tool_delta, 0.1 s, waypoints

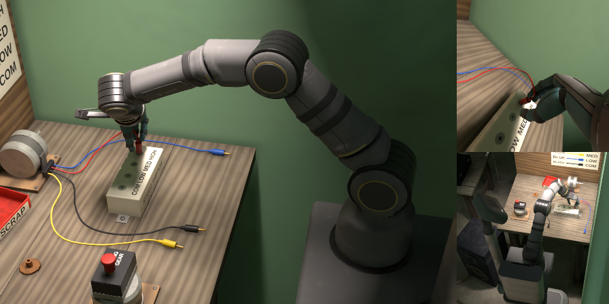R -197 864 1131, -3 100 1, 22 0 98, 26, tips 13 20 104, 18 59 106, 3 59 105. Base. Camera 960, 0 62 78, 100 0 0

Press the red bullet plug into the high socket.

R500500509500498500499t501500500i500500499m500501500 B500500500
